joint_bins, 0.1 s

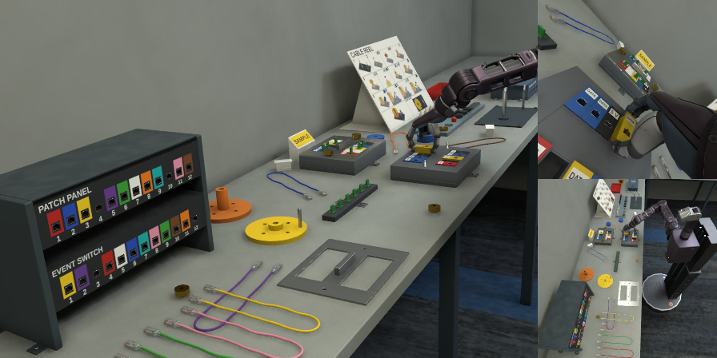R joints 89 93 -104 119 49 -50 52, 422 -399 53, 3 -6 -100, 98 -18 4, 39, tips 13 15 104, 20 66 105, 5 66 105, -9 36 47, -18 35 42. Torso joints 641. Base. Camera 132 1207 529, 40 -86 -32, -91 -40 -8

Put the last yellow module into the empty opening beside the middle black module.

128 128 128 128 128 128 128 135 128 126 128 128 130 128 128 130 128 128 128 128 128 128 128 128 128 128 128
